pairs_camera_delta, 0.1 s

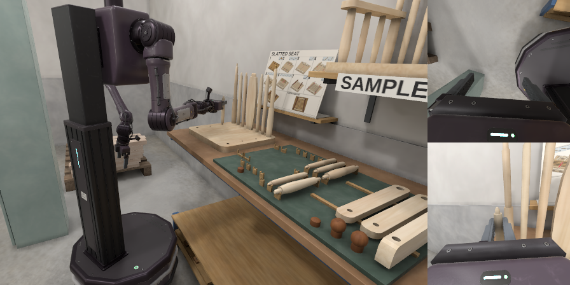R 56 -237 1407, 61 -26 74, 79 22 -57, 17. L -553 112 1444, -22 87 43, 57 47 -67, 110. Base. Camera 1162, 3 -95 -32

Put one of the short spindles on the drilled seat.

R: position x=+0 y=+5 z=+2 rotation rx=+0.0 ry=+0.2 rz=-0.5 grip=-17 | L: position x=+0 y=+0 z=+0 | base forward=+0 left=+0 turn_left=+0.0
